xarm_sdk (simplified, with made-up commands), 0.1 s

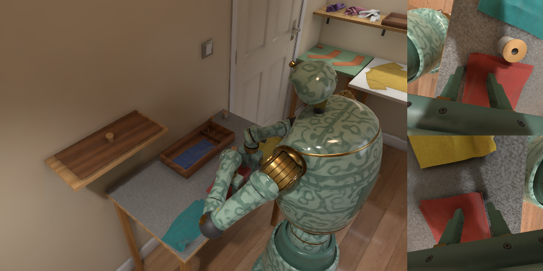R 364 -31 31, 3 -1 -100, -100 -9 -3, 40. L 340 159 33, 2 0 -100, 99 11 2, 40. Base. Camera -202 892 1106, 53 -57 -63, -75 -67 -3
right.set_servo_cartesian([363.7, -30.8, 31.3, -178.5, -0.5, -84.9])
right.set_gripper_position(310)
left.set_servo_cartesian([340.0, 158.9, 33.3, 179.1, 0.0, 96.2])
left.set_gripper_position(311)
base.move(0.0, 0.0, 0.0)

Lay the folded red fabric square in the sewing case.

right.set_servo_cartesian([363.6, -30.9, 18.1, -178.1, -0.4, -85.2])
left.set_servo_cartesian([339.7, 159.1, 20.0, 178.7, 0.1, 96.3])
base.move(0.0, 0.2, 0.0)
